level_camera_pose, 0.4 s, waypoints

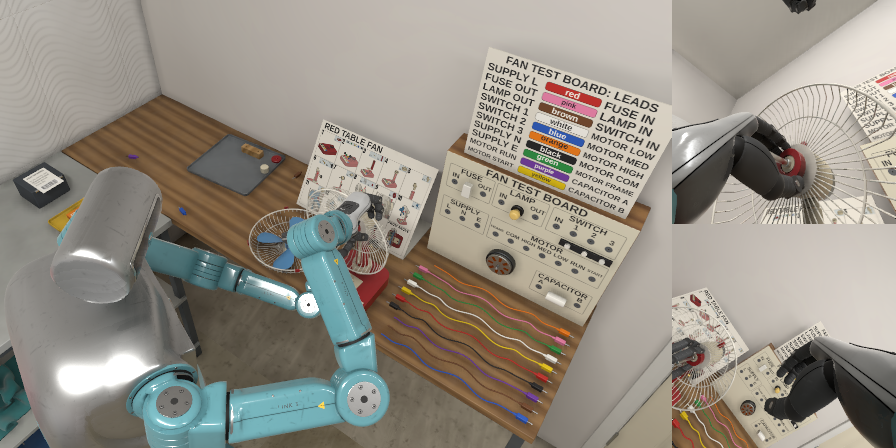R 86 811 800, 43 85 30, 38 -47 79, 34, tips 15 23 125, 21 71 125, 4 71 126. L 62 1015 986, 63 -1 78, 30 92 -23, 39, tips 15 -20 124, 21 -74 126, 4 -74 125. Base. Camera 1281, 2 71 70, 100 -2 0
R522703450543585530538453579034t500500500i500500500m500500500 L515754497563499578530592477039t500500500i500500500m500500500 B500500500

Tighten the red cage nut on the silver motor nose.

L515754497563499578488599511025t501490498i500509499m500503499
